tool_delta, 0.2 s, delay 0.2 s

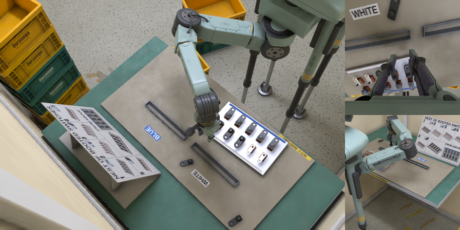R 28 1286 538, 1 100 0, -56 1 83, 31. Base. Camera 1376, -7 90 44, 100 8 0

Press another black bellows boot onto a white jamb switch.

R580478503500501526500 B500500500
